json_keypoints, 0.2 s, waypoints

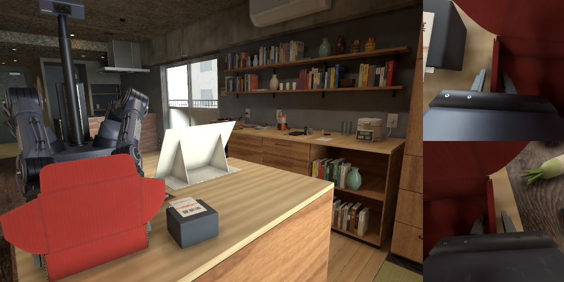R 754 -113 825, 49 1 -87, 1 -100 0, 35. L 753 106 826, 49 0 -87, 0 -100 0, 35. Base. Camera 1398 -37 1206, -84 51 -19, 52 85 -2
{"right": {"points": [695.1, -114.0, 929.8, 753.7, -85.9, 825.2, 754.0, -140.9, 825.1]}, "left": {"points": [693.2, 105.9, 930.5, 752.6, 78.5, 826.2, 752.5, 133.5, 826.1]}, "base": [0.0, 0.0, 0.000]}

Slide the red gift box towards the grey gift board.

{"right": {"points": [681.3, -113.2, 971.7, 740.8, -85.2, 867.6, 741.1, -140.2, 867.5]}, "left": {"points": [674.1, 108.6, 987.4, 733.9, 81.4, 883.4, 733.8, 136.4, 883.4]}}
